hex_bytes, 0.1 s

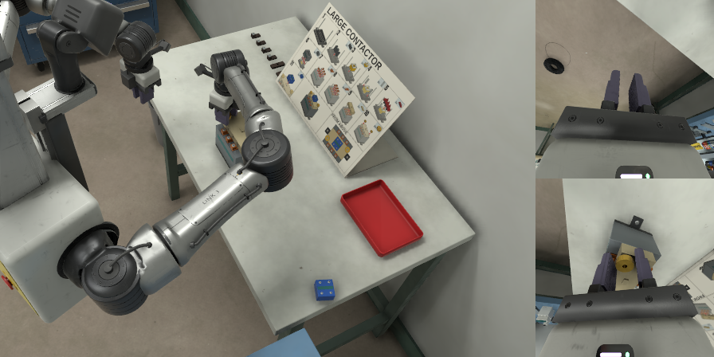R -16 1060 979, 0 100 0, 52 0 86, 31. L -235 1013 989, 0 100 0, 74 0 -67, 18. Base. Camera 1188, 7 81 59, 100 -9 0

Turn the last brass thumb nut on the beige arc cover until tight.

8097FF8007FF7FC533AAE800800800800800800CF5800800800
